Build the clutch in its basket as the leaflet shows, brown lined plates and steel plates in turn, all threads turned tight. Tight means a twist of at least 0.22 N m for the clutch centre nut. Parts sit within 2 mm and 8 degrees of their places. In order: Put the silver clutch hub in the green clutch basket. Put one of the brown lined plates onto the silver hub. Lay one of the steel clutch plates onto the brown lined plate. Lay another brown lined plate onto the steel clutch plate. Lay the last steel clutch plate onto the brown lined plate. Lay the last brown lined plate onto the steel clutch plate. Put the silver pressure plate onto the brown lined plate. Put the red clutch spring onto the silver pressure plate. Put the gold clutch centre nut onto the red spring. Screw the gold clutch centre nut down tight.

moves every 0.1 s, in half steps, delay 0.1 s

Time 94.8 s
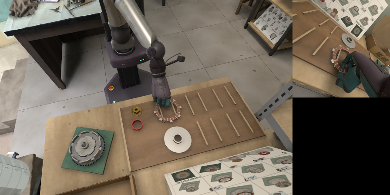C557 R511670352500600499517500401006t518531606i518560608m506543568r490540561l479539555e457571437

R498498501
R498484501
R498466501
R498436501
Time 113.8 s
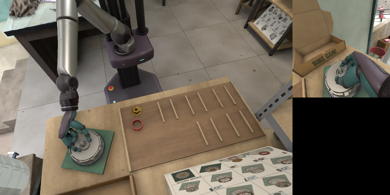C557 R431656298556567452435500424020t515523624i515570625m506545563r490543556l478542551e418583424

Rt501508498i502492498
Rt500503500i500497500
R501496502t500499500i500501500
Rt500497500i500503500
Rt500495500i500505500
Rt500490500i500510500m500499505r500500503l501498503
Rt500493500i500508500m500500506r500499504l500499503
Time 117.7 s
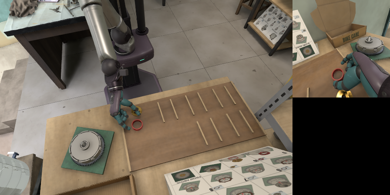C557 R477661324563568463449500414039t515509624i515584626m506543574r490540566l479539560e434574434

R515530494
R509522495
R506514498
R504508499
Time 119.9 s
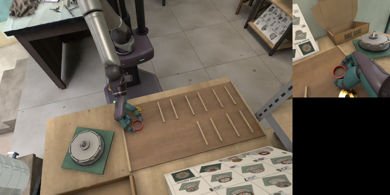C557 R479667322563568463450499414027t515517624i515574625m506543569r490540561l479539555e434576428

R499498502
R499484502
R501466502m500501498r499501499l500501499
R501434502
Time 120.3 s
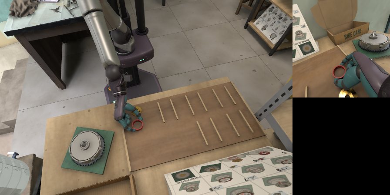C557 R479666322563568463450500414027t515517624i515574625m506543566r490541558l479540553e434576428

R496412501499502498500
R482404495499504498500
R464410485500506500500
R433428471500508500500
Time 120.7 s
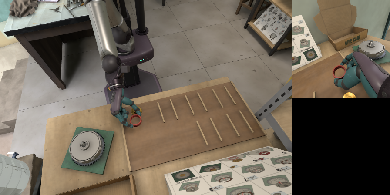C557 R478652322563567462448500414028t515517624i515574625m506544565r490541558l478541553e439572437

R407444458500510500500
R385466448500512500500
R375482443500512500500
R372492441500512500500
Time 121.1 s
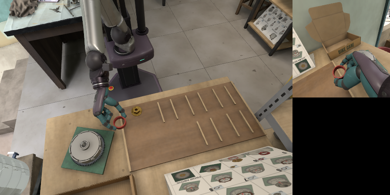C557 R462643314561568458443500418028t515517624i515574625m506544565r490541558l478541553e438571439

R373498443500512500500
R378500446498512501500
R388504451498510501500
R409514460498508501500
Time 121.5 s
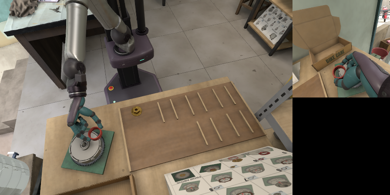C557 R441643304558568454438500422028t515517624i515574625m506544565r490541558l478541553e429575433

R433526471500506500500
R463538486
R482542495
R496532501
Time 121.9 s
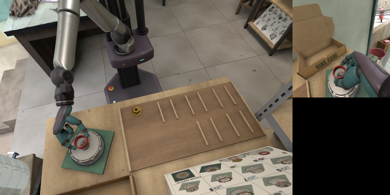C557 R430648299556568453436500423028t515517624i515574625m506544565r490541558l478541553e422580427

R501516502
hold
hold
hold
R501500502502500501500
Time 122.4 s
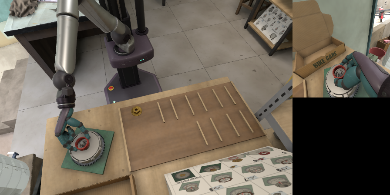C557 R430651299556568452436500424028t515517624i515574625m506544565r490541558l478541553e420581426

R502500501505500503500
R502502501505500503500
R501506502
R501510504502500501500
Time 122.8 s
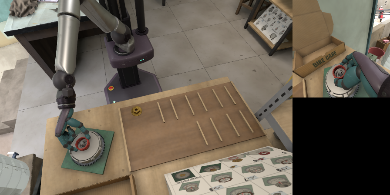C557 R430652299555569454436501424028t515517624i515574625m506544565r490541558l478541553e422581425

R499514502
R501512502
R501512502
hold
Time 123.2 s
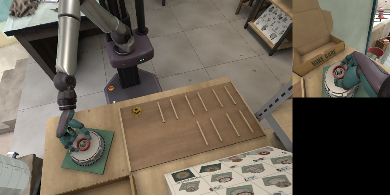C557 R430654299555570455436501424028t515517624i515574625m506544565r490541558l478541553e422581424

hold
hold
Rt500506499i500495499r500501499
Rt500502500i500498500r500501500
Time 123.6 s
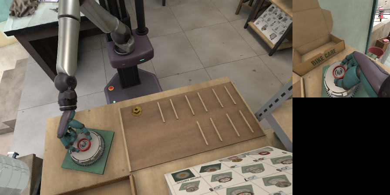C557 R430655299555570455436501424028t515517624i515574625m506544565r490541558l478541553e422581424

R499496502t500499500i500501500r500499500
Rt500497500i500503500r500499500
Rt500495500i500505500
R501498502t500492500i500509500m500499504r500500503l500499502
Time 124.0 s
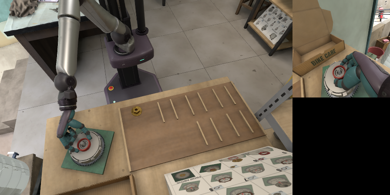C557 R430655299555570455436501424031t515515624i515577625m506544565r490541558l478541552e422581424

Rt500495500i500507500m500500506r500499504l501498503
Rm500499507l500499505
Rm500500506
Rr500500502l500500503
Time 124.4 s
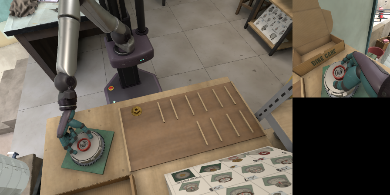C557 R430655299555570455435501424040t515509624i515584625m506543571r490540562l478539556e422581424

Rr500500502
Rr500500502l501500502
R501498504m500500501r500500502
Rr500500502
Rr500500502
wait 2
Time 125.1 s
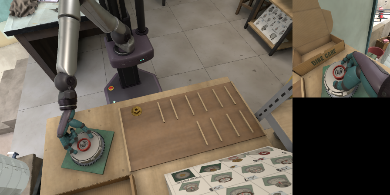C557 R430655299555570455435501424040t515509624i515584625m506543574r490540566l479539560e422581424

R501478504
R506458507
R522444519502496506500
R541450532506490515500t500506500i500494500
R564464548511484524500t500502500i500498500
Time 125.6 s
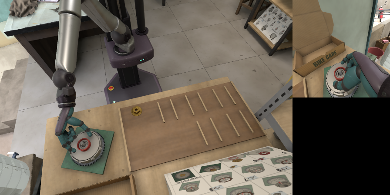C557 R431650300555570455436501423040t515509624i515584625m506543574r490540566l479539560e425579426

R575478557515478531500t500506500i500494500m500500498r500501498l500500499
R585490563516476535500t500508500i500495500m500501500r500501500l500499500
R586498567517476537500t500505500m500501500
R586502567517476537500t500503500i500495500m500500501r500500501
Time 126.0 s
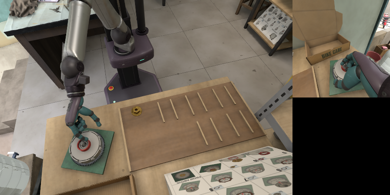C557 R442645309547582466445497417032t515515624i515579625m506544573r490541565l479539559e437573433

R586504567517476537500t500503500i500496500
R585506565517474537500t500502500
R586510567517474537500t500507499i500493499m500500497r500500498l500501498
R585514565517474537500t500501500i500498500m499500500r500499500l500501500
